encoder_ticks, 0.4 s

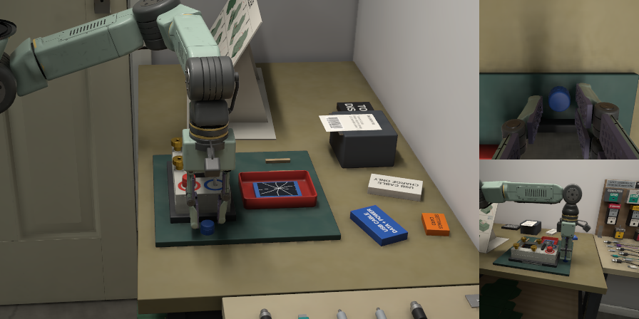R joints 16 108 88 92 71 92 5, 462 -478 51, 0 0 -100, -92 40 1, 33. Torso joints 542. Camera -84 -1502 767, 45 76 -47, 87 -50 2
2228,3281,3045,3094,2858,3092,2109,33,542

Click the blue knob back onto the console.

2227,3269,3057,3105,2871,3077,2103,0,542
